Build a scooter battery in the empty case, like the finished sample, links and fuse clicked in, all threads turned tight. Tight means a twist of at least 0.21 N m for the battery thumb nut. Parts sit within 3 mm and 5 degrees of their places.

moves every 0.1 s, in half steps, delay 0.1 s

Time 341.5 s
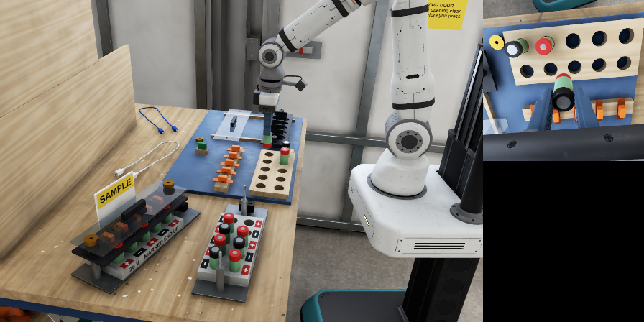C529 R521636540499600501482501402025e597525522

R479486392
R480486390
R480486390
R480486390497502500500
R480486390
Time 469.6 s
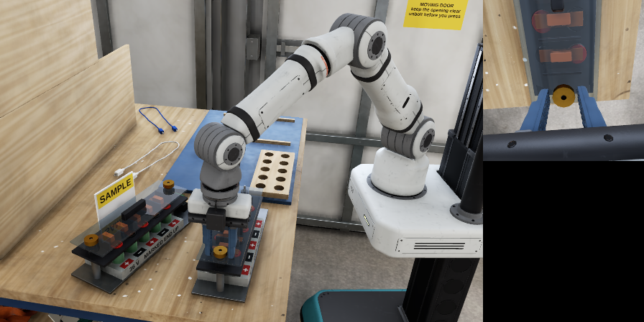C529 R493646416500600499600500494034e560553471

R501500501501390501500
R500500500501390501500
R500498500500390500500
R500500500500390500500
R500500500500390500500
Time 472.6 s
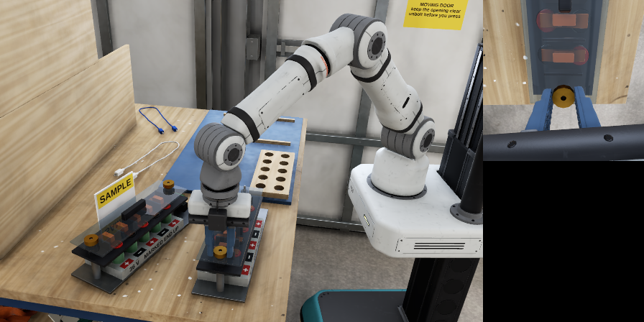C529 R493646416500600499598500480026e560553471

R500500500501610501500
R500500500501610501500
R500500500500610500500
R500500500500612500500
R500500500500612500500
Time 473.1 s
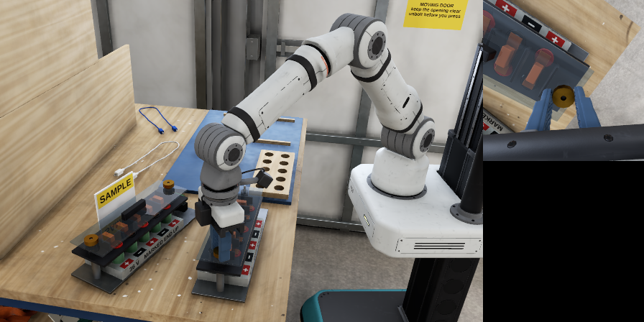C529 R493646416500600499534499406026e560553471

R500500500500610500500
R500500500500610500500
R500500500500612500500
R500500500500612500500
R500500500500610500500
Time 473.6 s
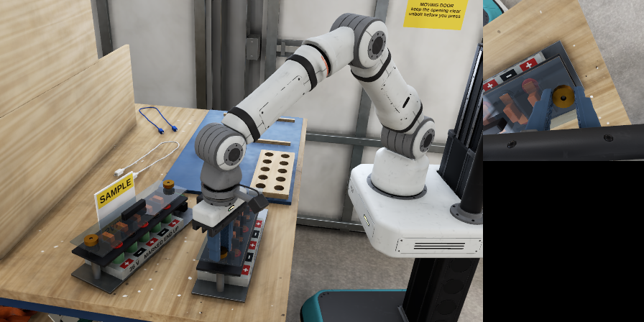C529 R493646416500600499436499423026e560553471

R500500500500610500500
R500500500500610500500
R500500500500610500500
R500500500500612500500
R500500500500612500500
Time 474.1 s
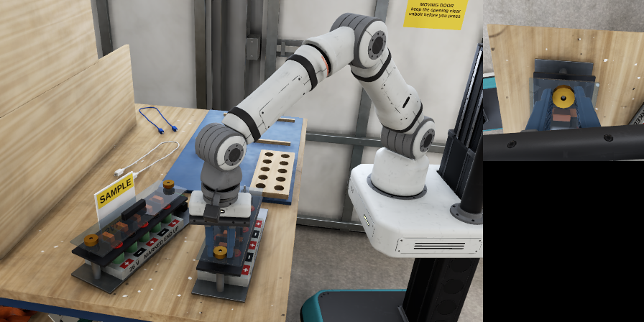C529 R493646416499600499401499514026e560553471

R500500500500586500500
R500500500500542500500
hold
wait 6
R500500500500500500510
R500502500500500500508
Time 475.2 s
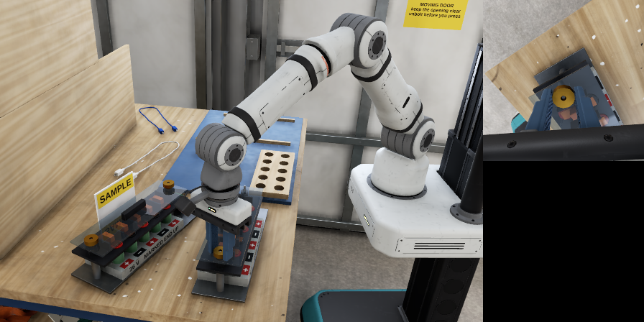C529 R493646416499600499420500560026e560553471

hold
R500500500
R500498500500476500500
R500498500500432500500
R500500500500402500500
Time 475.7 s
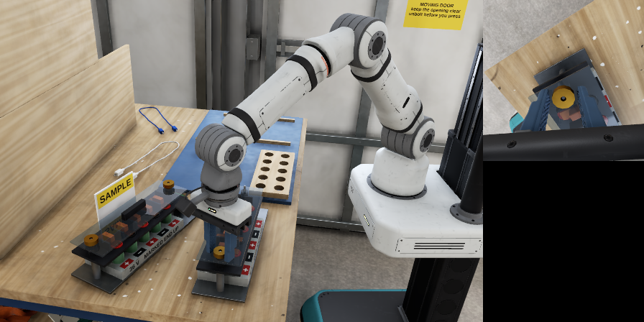C529 R493647416499600499416500554034e560553471

R500500500500390500500
R500500500500388500500
R500500500500390500500
R500500500500390500500
R500500500500390500500
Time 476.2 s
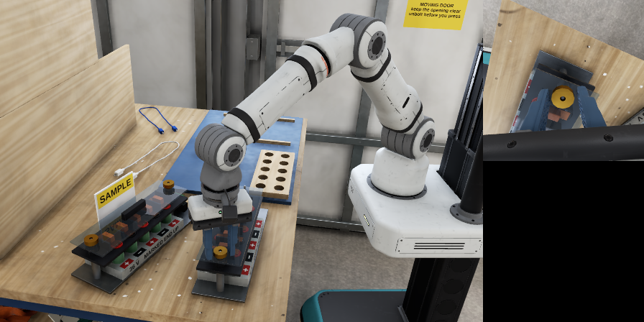C529 R493647416499600499408499461034e560553471

R501498501500390500500
R501498501500390500500
R500500500500388500500
R500500500500388500500
R500500500500390500500
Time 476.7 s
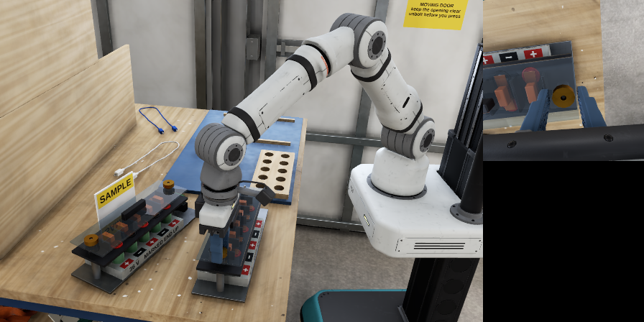C529 R493647416499600499486499401034e560553471

R500498500500390500500
R500500500501390501500
R500500500501390501500
R501500499500388500500
R500500500500388500500
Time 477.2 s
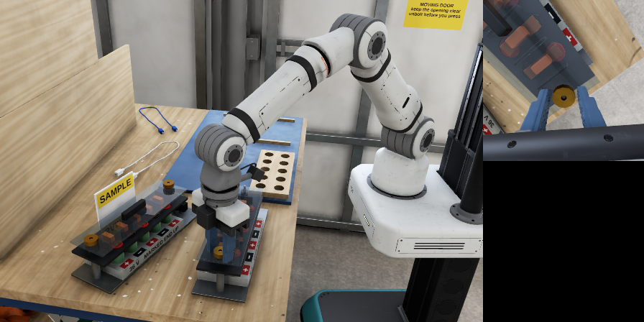C529 R493647416499600499578500437034e560553471

R500500500500390500500
R501498501500390500500
R501498501500390500500
R500500500500390500500
R500500500500388500500
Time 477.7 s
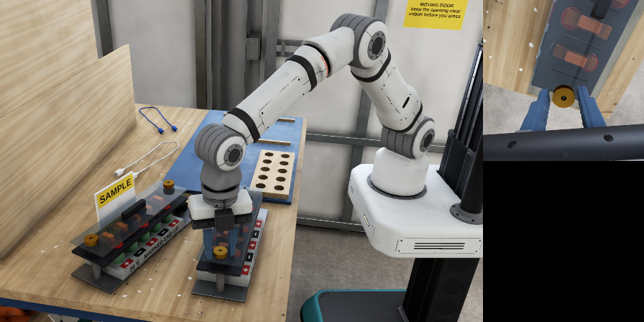C529 R493647416499600499594501534034e560553471

R500500500500388500500
R500498500500390500500
R500500500500390500500
R500500500500390500500
R500500500500390500500
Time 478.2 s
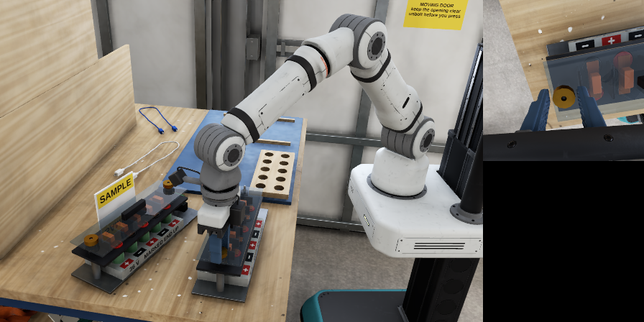C529 R493647416500600500519501598034e560554471

R500500500500414500500
R500500500500456500500
hold
hold
R500498500499502501465
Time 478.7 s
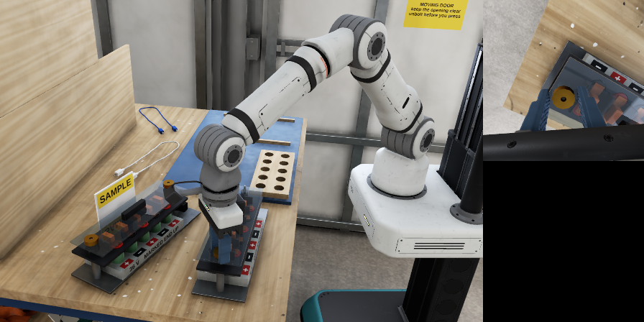C529 R493647416500600500460500592034e560554471

hold
hold
hold
hold
hold
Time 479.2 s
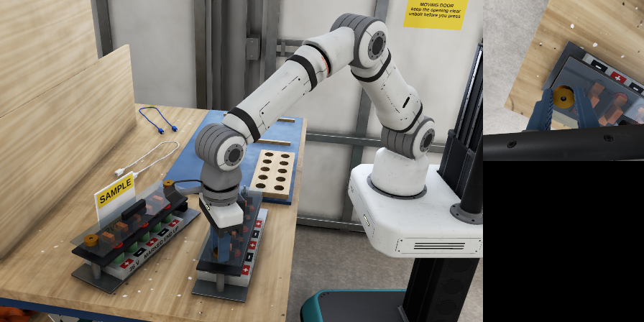C529 R493647416499600499460500592025e560553471

R500500500500522500500
R500500500500562500500
R500500500500590500500
R501500499500598500500
R501500499500600500500
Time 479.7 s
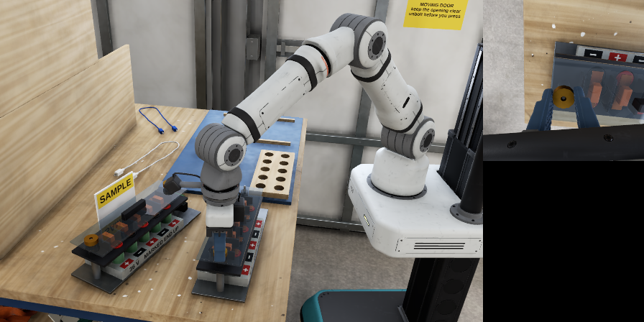C529 R492647416499600499507501600025e560553471

R501500499500600500500
R501500499500600500500
R501500499500600500500
R501500499500600500500
R501500499500602500500
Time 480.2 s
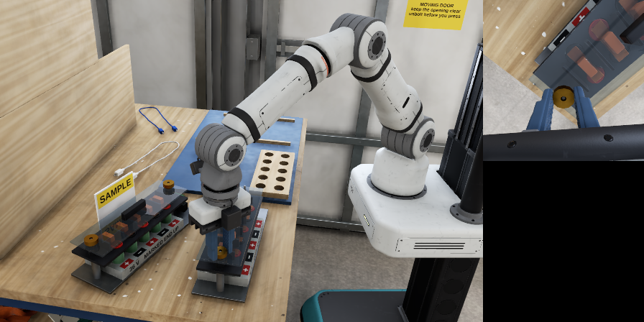C529 R493647416499600500584501554025e560553471

R500500497500602500500
R500500497500600500500
R500500497500592500500
R500500497500580500500
R500500497500572500500
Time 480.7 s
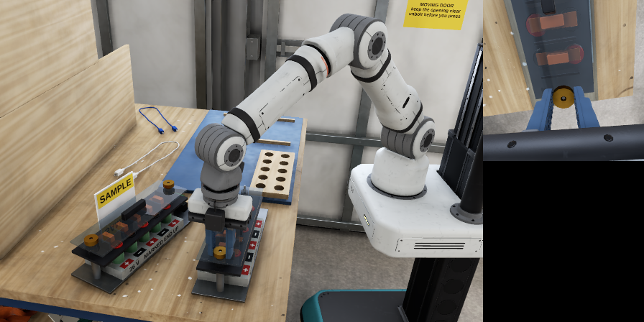C529 R493647416500600500595500468025e560553471

R499500499499570501500
R499500499499554501500
R499500499500528500500
hold
hold
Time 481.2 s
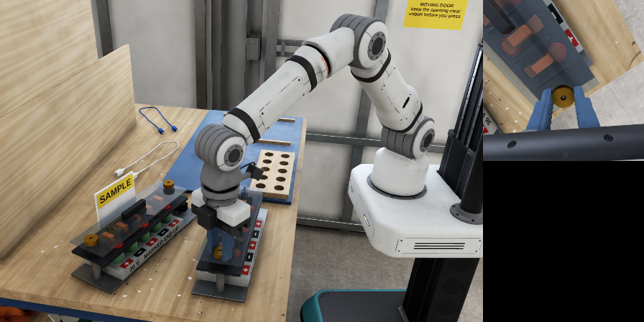C529 R493647416500600500574500432025e560553471

R500500500500504500510
hold
hold
R500500500
hold
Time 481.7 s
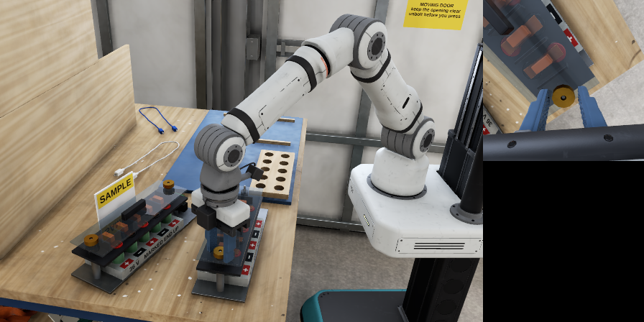C529 R493647416500600500572500431035e560554471

hold
R500476500
R500450500
R500420503
R500404508500498500506
R496406531500494500500
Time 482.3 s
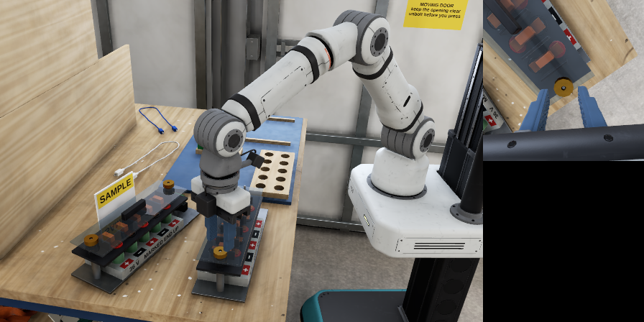C529 R493637416500600500572500431035e562551473

R494422558500492500500
R488454584500488500500
R485484598500486500500
R483502606500486500500
R485508607500486500500
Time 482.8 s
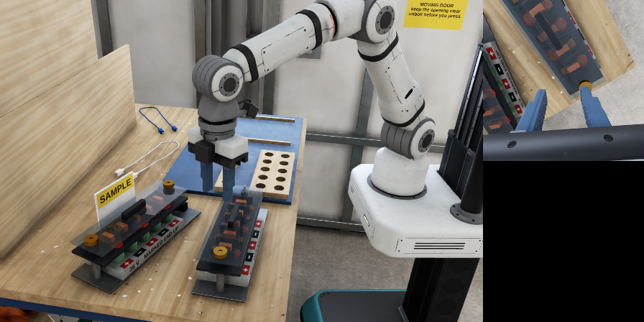C529 R490621433499600499578500438041e566542484

R486508608500484500500
R485508607501484499500
R483508606501484499500
R485508607501484501500
R485508607501486501500
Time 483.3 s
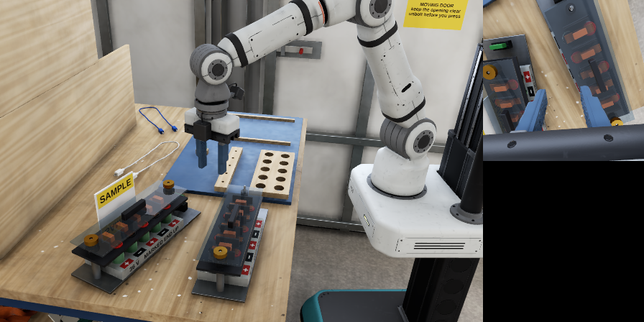C529 R486623462500600499586500450041e568537497

R485508607500486500500
R483510606501484499500
R485508607503484500500
R486508606501486501500
R485508607500486500500
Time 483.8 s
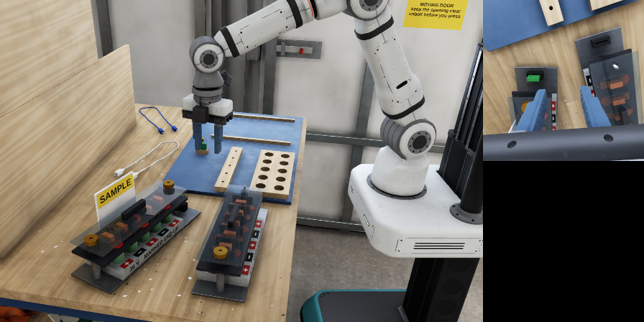C529 R482625491500600500593500463041e568535508

R485508607500484500500
R485508607501484501500
R485508607501486501500
R483508606501486499500
R483510606501484499500
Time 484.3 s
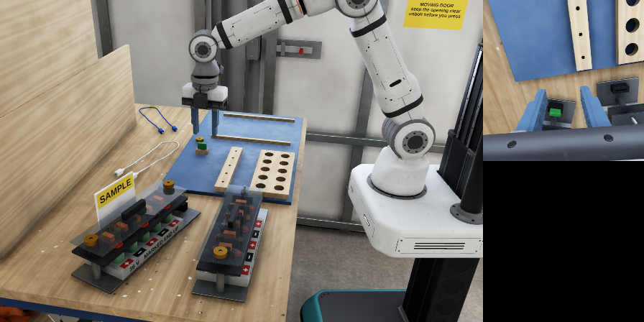C529 R477628520499600499597501476041e566536518

R485510607501484501500
R486508608501486501500
R485508607500486500500
R483510606500484500500
R483510606501484501500
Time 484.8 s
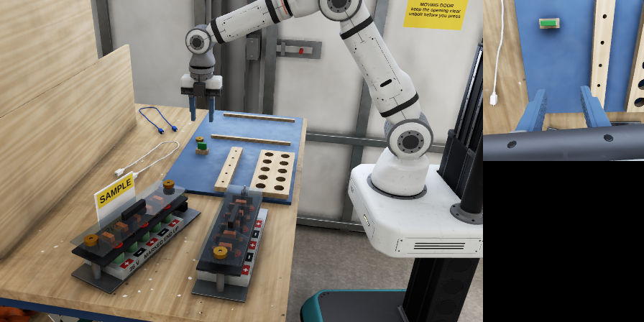C529 R473630549499600499600501490041e560541530

R486508606503486500500
R486510606501486499500
R483518606500484500500
R485530598501486501500
R488554579501488501500
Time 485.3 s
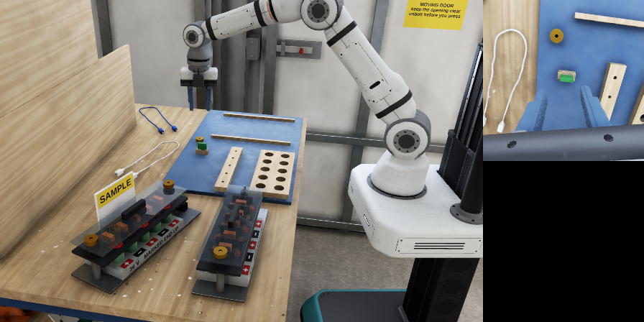C529 R469634577500600500600500505041e552550543

R492578556501492501500
R495590532
R498586510
R500564500
R500542500
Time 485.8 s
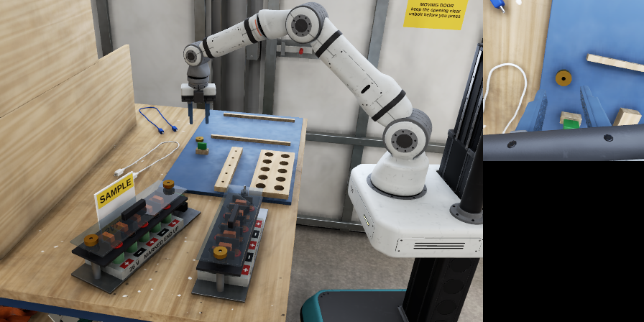C529 R467653591499600500599501511041e545560552

R500522500500500500500
hold
hold
hold
hold
R500518500
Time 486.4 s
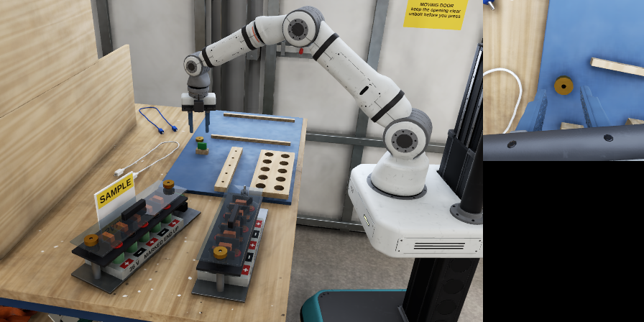C529 R467659590499600500599501511041e544562552

R501538501500502500500
R501544501
R500534500
R501518499
R501506499
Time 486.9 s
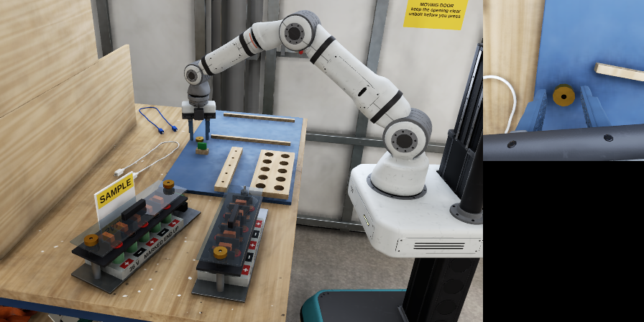C529 R467667591499600500600501510041e542565553

hold
R500498500500500500460
R500500500500500500460
R500500500500500500461
hold
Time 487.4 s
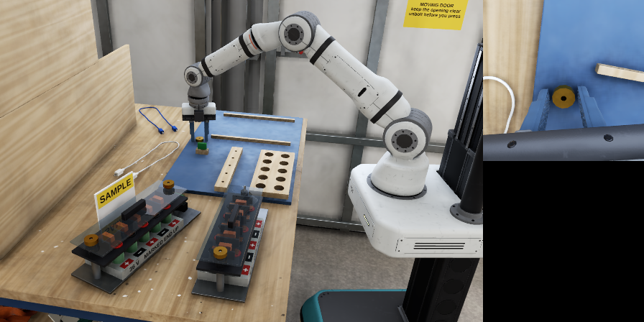C529 R467668591499600500600501510030e542566554

hold
hold
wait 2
R503476494500498500500
R506452483500494500500
R514438457500482500500
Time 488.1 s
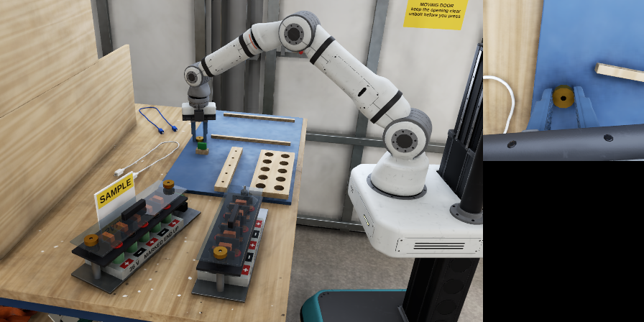C529 R467666590499600500599501510025e542565553

R524442432500472500500
R529454416500466500500
R532466411500464500500
R532474408499464499500
R532476405499462499500
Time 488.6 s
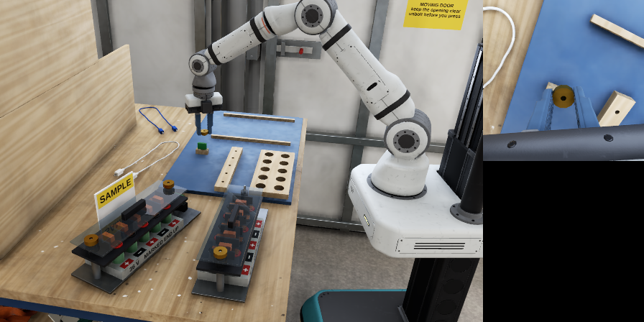C529 R473653572499600501594501535025e551550542

R533474406499462499500
R532474408500462500500
R532476408500462500500
R533476406499462499500
R532474408499464499500
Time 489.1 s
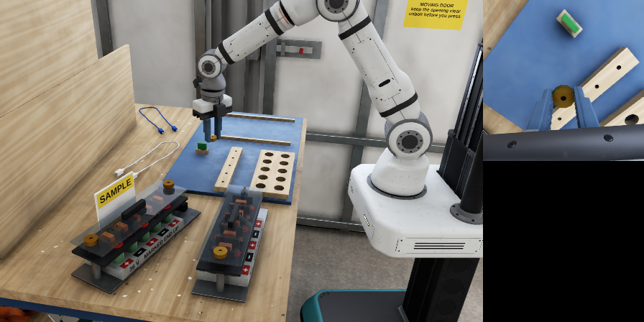C529 R482647547499600501576500565025e561540529

R532474408500464500500
R532476408500462500500
R532476408497462500500
R532476408497464500500
R532476408499464499500
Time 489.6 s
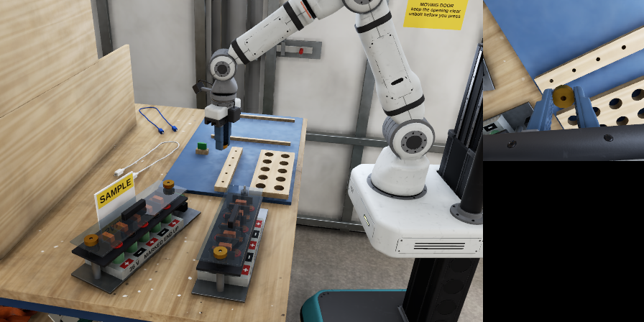C529 R490640522499600501549500587025e571533519

R532476405499462499500
R530476406499462499500
R532474408500462500500
R532476408500464500500
R530484415499466499500
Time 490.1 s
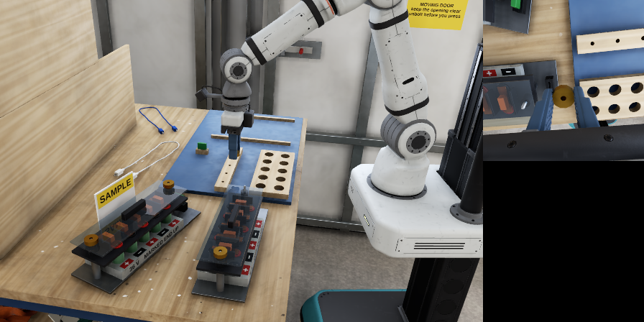C529 R499634497499600500515500599025e580530511

R527494423499468499500
R518508445497478500500
R510516469499488501500
R503514489
R502506496500498500500
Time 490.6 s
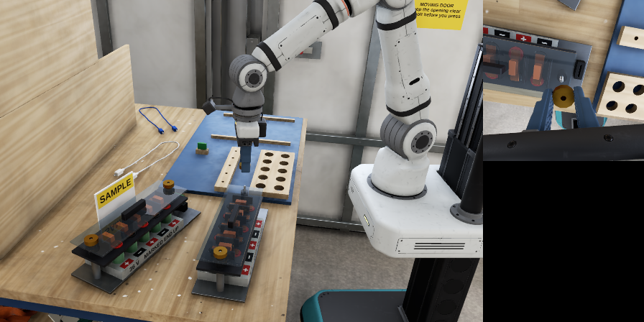C529 R505633479499600500492500600025e583529506

hold
hold
R500516500
R500532500
R501540501
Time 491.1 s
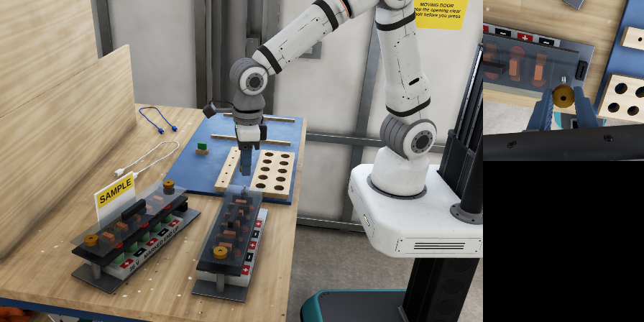C529 R505635479499600500491500600025e582530505

R501536501
R501528501
R500520500
R500516500
R500514500
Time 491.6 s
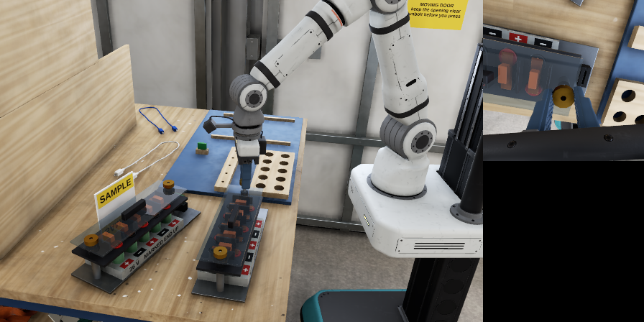C529 R505644479499600500491500600025e578531504

R500508500
hold
hold
R500502500500546500500
R500502500500592500500
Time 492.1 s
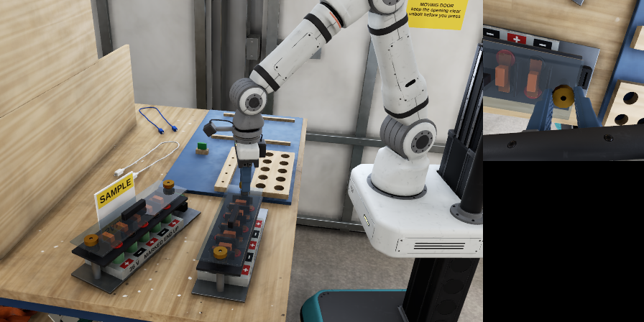C529 R505646479499600500494500600025e577532504

R500502500500612500500
R500502500500612500500
R500502500500612500500
R500502500500612500500
R501502501500614500500
